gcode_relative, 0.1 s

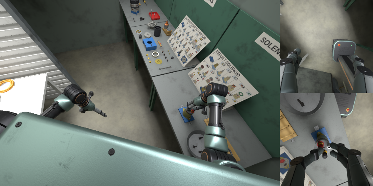R 485 -247 954, -1 9 -100, -16 98 9, 16, tips 0 -16 144, 12 17 147, -12 17 147. L 292 360 980, 0 0 -100, 0 -100 0, 126, tips 0 75 145, 12 -74 147, -12 -74 147. Base. Camera 116 18 1661, 49 12 -86, 25 -97 0

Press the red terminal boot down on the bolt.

T1 G91 G1 X0.5 Y0.7 Z-2.6 A0.2 B-0.2 C-0.1 S18.4
T2 G91 G1 X-0.3 Y0.0 Z0.2
